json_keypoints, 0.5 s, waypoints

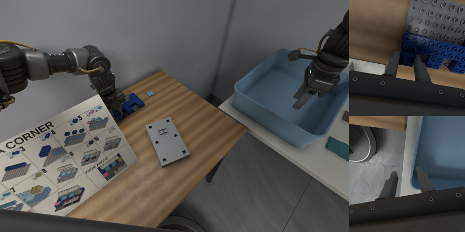R 549 -360 241, 0 0 -100, 93 -36 0, 42. L 582 325 36, 0 1 -100, 74 -67 -1, 31. Base. Head 6 52. Camera 126 8 646, 61 6 -79, 10 -99 0
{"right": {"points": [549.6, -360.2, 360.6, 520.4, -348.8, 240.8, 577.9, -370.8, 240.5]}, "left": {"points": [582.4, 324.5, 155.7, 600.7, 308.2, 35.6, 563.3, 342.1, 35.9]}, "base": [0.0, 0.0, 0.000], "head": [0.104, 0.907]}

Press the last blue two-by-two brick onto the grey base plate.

{"right": {"points": [549.1, -360.3, 360.8, 520.0, -348.9, 240.9, 577.5, -370.9, 240.7]}, "left": {"points": [581.9, 324.6, 146.7, 589.1, 318.4, 26.6, 574.1, 332.0, 26.7]}}
